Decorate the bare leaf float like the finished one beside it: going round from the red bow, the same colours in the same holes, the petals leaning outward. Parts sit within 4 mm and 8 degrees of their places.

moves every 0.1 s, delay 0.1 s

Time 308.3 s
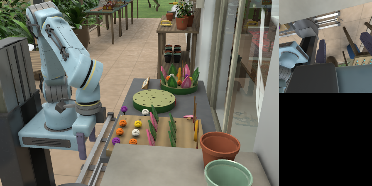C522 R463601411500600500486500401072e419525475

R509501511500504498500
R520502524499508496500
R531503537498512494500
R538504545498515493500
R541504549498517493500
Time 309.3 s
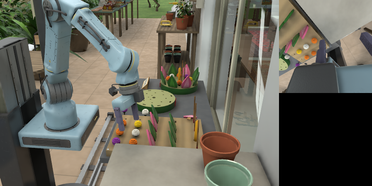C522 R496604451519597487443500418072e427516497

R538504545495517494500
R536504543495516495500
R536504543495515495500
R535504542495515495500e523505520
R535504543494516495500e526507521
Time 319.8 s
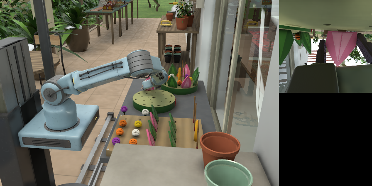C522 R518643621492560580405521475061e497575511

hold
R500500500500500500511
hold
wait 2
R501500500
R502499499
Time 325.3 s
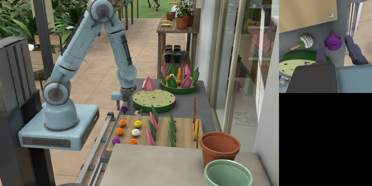C522 R481651555500600499401500514041e457524539

hold
R500500499501500500489
hold
R500500500
Re501501497
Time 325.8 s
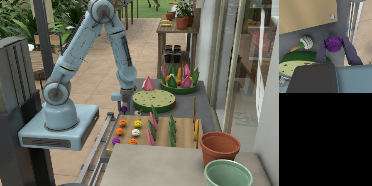C522 R481652554500600500401500514032e458524539

R500498500500500500497
R500490499
R500481500
R500477500
R501479501
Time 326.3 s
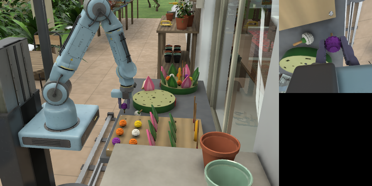C522 R481646554500600500401500514031e454522536

R501488501
R500497500
hold
hold
R504494506
R509490515
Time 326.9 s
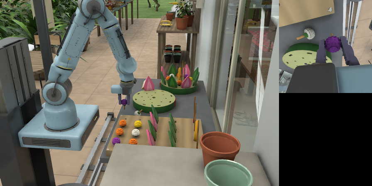C522 R481642555500600500401500514031e449519534

R517492529
R525496541
R530497548e521514520
R531497550e523516521
R531497551e522517524
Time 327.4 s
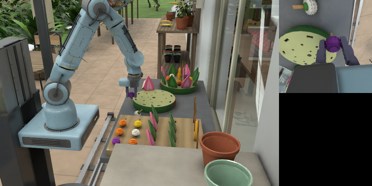C522 R492638572499600500401499514031e454522540

R530498551500499499500e520519525
R529498548e519520524
R526498543
R519503531
R510508517
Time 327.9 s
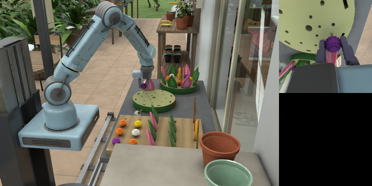C522 R508636599500600500401500513031e465533554

R504506506
hold
hold
R501504502502500499500
R503509504503500499500
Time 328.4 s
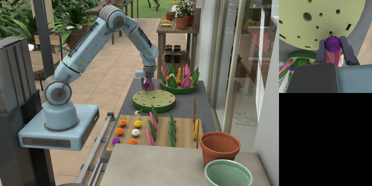C522 R510639603500600500401500513031e467536557

R502512503
R501513501
R500514500
R500514500
R500509500
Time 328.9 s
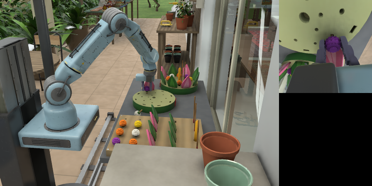C522 R511645604501600502401501513031e470539558

hold
hold
R500500500500500500510
hold
hold
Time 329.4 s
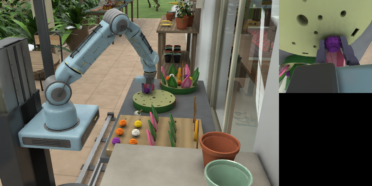C522 R511647604501600502401500513032e471540559

R500500500
R501500500
R502499499
R503498499
hold
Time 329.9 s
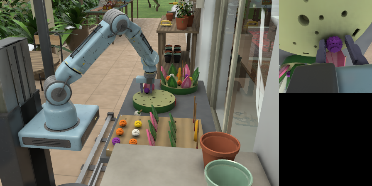C522 R512647604501600502401501513041e471540559

hold
hold
R500487500
R499475498500499500500
R494477488496492500500
R489488476492483500500e490487490
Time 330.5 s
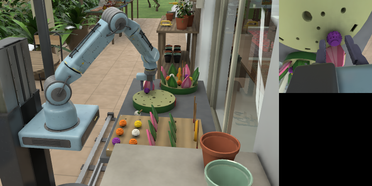C522 R512641604501600503401501513041e469537557

R484498466488475499500e490488490
R482504460486469498500e487488494
R481506459485468497500
R481507458486467495500
R482507458486467493500
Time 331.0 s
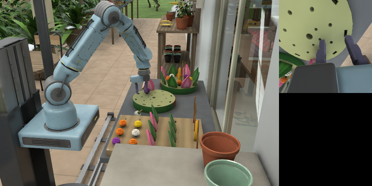C522 R503640586508598482406501466041e462530553

R483507460487469492500
R486505469491475492500
R489504476494480493500
R491503480494483494500
R492505483495485495500
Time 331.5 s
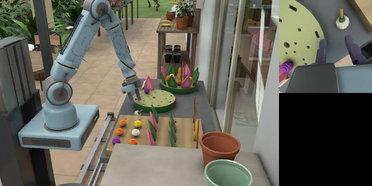C522 R496643566533591474436502423041e450524556

R493509486497489496500
R495510491498493497500
R498506497499496499500
R500501499
hold
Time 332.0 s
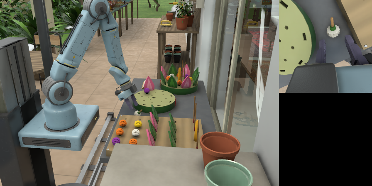C522 R493646560544587476452501412041e450524559

R500500500
R502504499500501500500
R508514496500504500500e515511509
R512521492499505500500
R511522491
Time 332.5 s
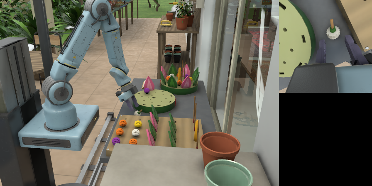C522 R494649559543587475449500414041e453526561

R506517491
R503509495501500500500
hold
hold
R500500500500500500489
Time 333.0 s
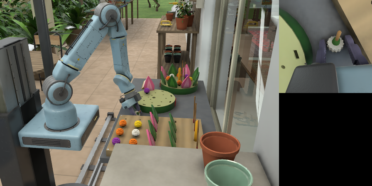C522 R497656556543587474447500415041e461532561

hold
hold
R500500500500500500495
hold
hold
